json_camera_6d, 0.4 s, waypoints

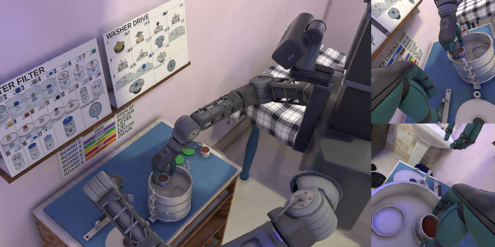R -85 203 1589, -7 73 68, -82 35 -46, 37, tips 15 11 124, 15 82 125, 6 44 68, -10 41 62. L -225 252 1384, -6 73 69, -8 68 -73, 27, tips 15 -26 124, 21 -68 125, 4 -68 125, -13 -68 122. Base. Camera 1390, 7 -73 -68
{"right": {"position": [-0.085, 0.203, 1.589], "rotation": [0.572, 0.590, -0.570, -0.817, 0.348, -0.459], "gripper": 0.037, "thumb": [0.015, 0.011, 0.124], "index": [0.015, 0.082, 0.125], "middle": [0.006, 0.044, 0.068], "ring": [-0.010, 0.041, 0.062]}, "left": {"position": [-0.225, 0.252, 1.384], "rotation": [0.995, 0.103, -0.015, -0.081, 0.681, -0.728], "gripper": 0.027, "thumb": [0.015, -0.026, 0.124], "index": [0.021, -0.068, 0.125], "middle": [0.004, -0.068, 0.125], "ring": [-0.013, -0.068, 0.122]}, "base": [0.000, 0.000, 0.000]}

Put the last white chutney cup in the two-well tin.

{"right": {"position": [-0.083, 0.191, 1.580], "rotation": [0.572, 0.590, -0.570, -0.817, 0.348, -0.459], "gripper": 0.038, "thumb": [0.015, 0.011, 0.124], "index": [0.015, 0.083, 0.125], "middle": [0.006, 0.044, 0.073], "ring": [-0.010, 0.040, 0.066]}, "left": {"position": [-0.225, 0.252, 1.384], "rotation": [0.995, 0.103, -0.015, -0.081, 0.681, -0.728], "gripper": 0.026, "thumb": [0.015, -0.026, 0.124], "index": [0.021, -0.068, 0.125], "middle": [0.004, -0.068, 0.125], "ring": [-0.013, -0.068, 0.122]}, "base": [0.000, 0.000, 0.000]}
